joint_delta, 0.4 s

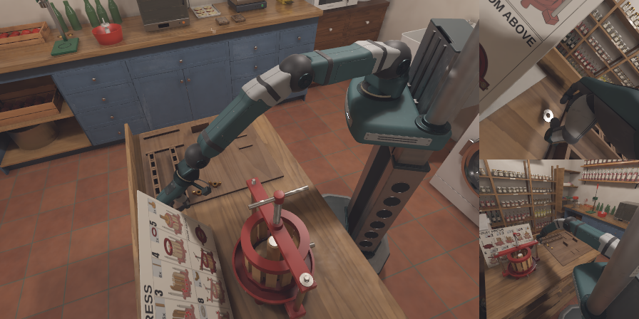R joints -35 77 50 14 -1, 679 450 27, 3 1 -100, 81 59 3, 21, tips 17 22 106, 17 72 107, 6 43 74. Torso joints 753. Base. Camera 330 877 774, 18 -68 -71, -98 -21 -5

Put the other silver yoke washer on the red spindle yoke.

R498530479491502501t500500500i500500500m500500500 B500500500
